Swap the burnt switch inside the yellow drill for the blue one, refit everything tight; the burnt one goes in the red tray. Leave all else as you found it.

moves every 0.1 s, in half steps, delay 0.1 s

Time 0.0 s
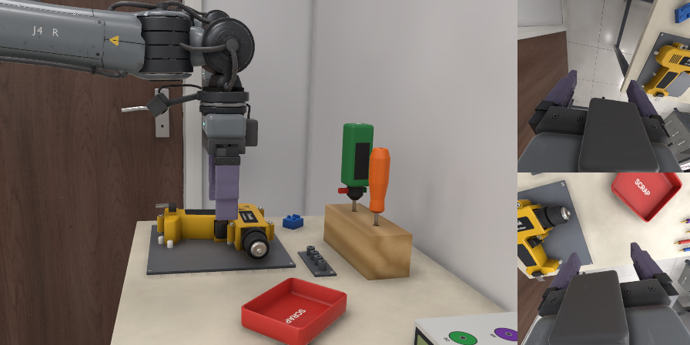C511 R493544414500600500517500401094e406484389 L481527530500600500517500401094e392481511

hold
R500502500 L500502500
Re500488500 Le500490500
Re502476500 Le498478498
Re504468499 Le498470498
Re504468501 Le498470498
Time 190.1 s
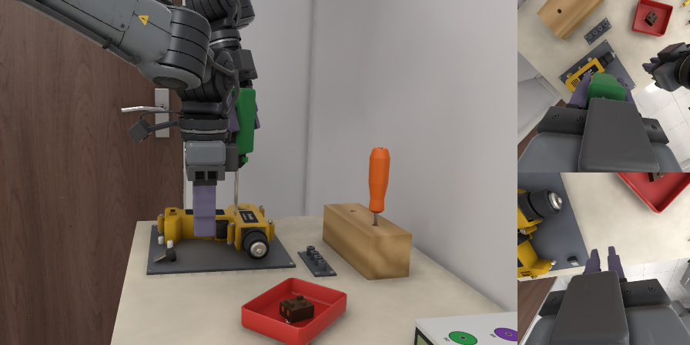C511 R486553414500600500517500401018e427462359 L501521452526594480440499420046e450475537

L569508511500508500500e544490499
L537506506e529494503
L512500502e509498505
Le500500502
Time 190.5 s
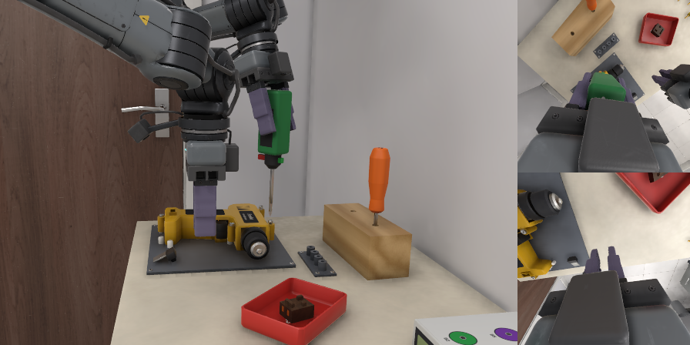C511 R487553414500600500517500401018e427462359 L514522454525594478435499424046e458474535

hold
hold
L498506502
R500500500 L496514503
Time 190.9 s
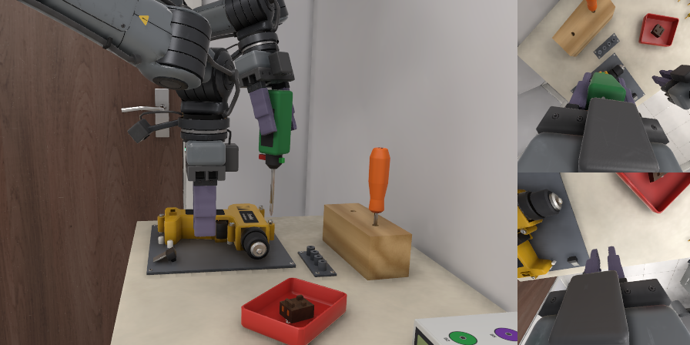C511 R487553414500600500517500401018e427462359 L514522454525594478436499424046e458474535

L498520500
L498520500
L498516502
hold
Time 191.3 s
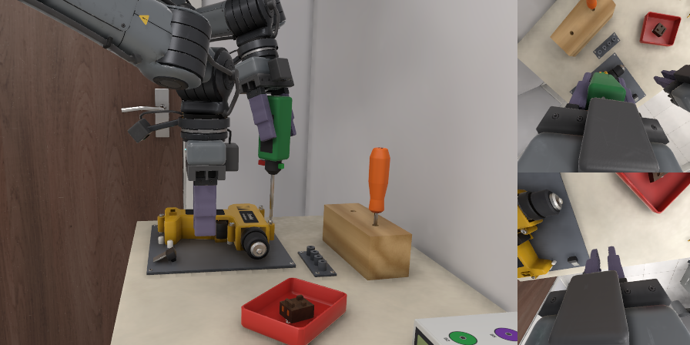C511 R487553414500600500517500401018e427462359 L514524454525594478436499423046e459473538

hold
hold
hold
L496514503
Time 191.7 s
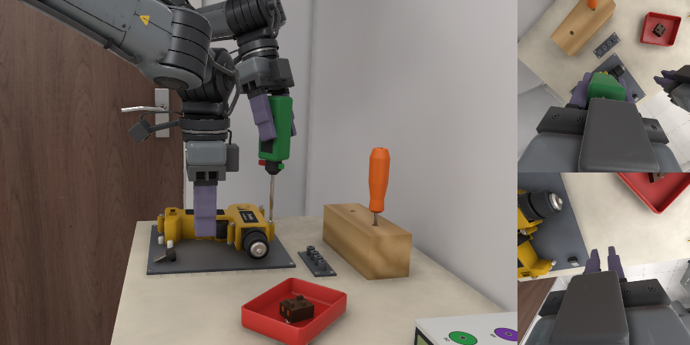C511 R487553414500600500517500401018e427462359 L514524454525594478436499423046e459473537

hold
hold
hold
hold
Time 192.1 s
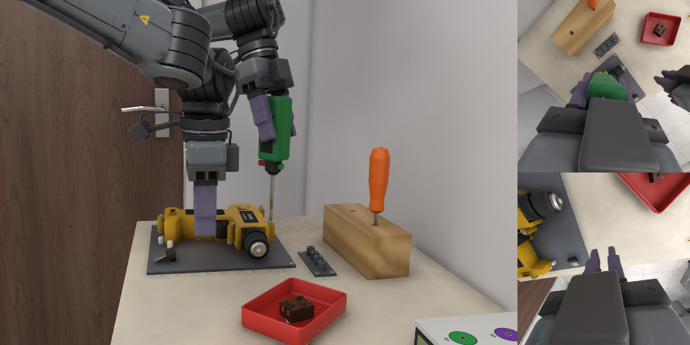C511 R487553414500600500517500401018e427462359 L514524454525594478436499423046e459473538

hold
L496514503
hold
L498514502500500500500
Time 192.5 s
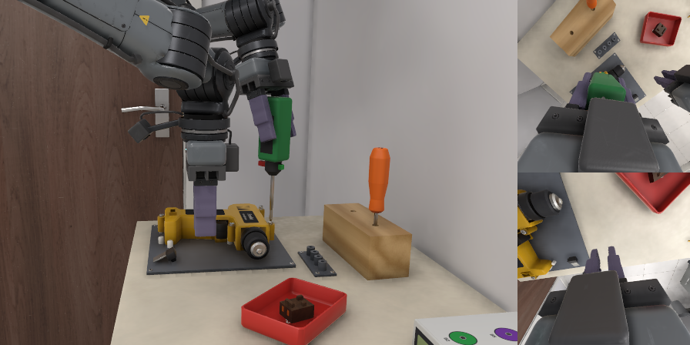C511 R487553414500600500517500401018e427462359 L514525454525594478436499423046e459473538

hold
hold
L496512503
hold
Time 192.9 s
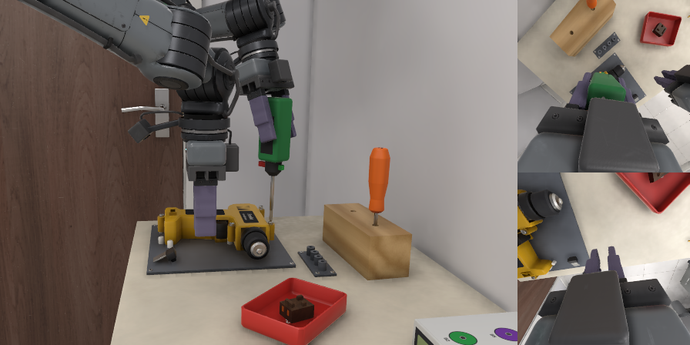C511 R487553414500600500517500401018e427462359 L514525454525594478436499424046e459473538

L498512502
L498514502
hold
hold
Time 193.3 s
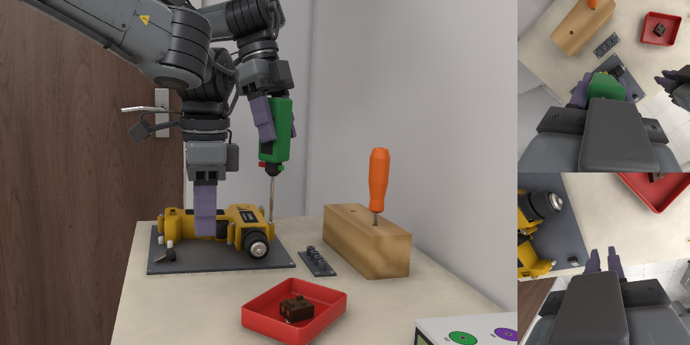C511 R487553414500600500517500401018e427462359 L514525454525594478436499423046e459473538

hold
hold
L496514503
hold
